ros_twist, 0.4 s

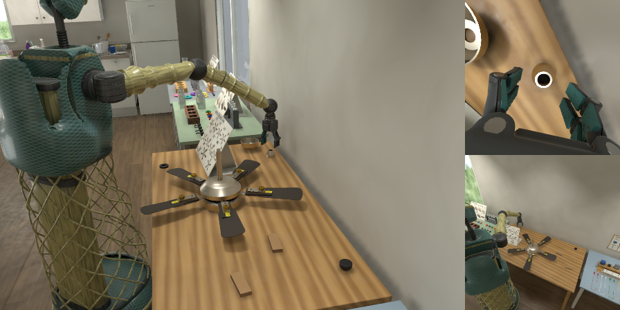R 857 -650 846, 0 1 -100, -14 -99 -1, 78. Base. Camera -1208 -1509 1708, 81 44 -39, 46 -89 -4

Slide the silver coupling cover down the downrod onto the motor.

twist: {linear: {x: 0.009, y: -0.003, z: -0.088}, angular: {x: 0.00, y: 0.00, z: 0.02}}
gripper: {position: 0.078}
cmd_vel: {linear: {x: 0.000, y: 0.000}, angular: {z: 0.000}}
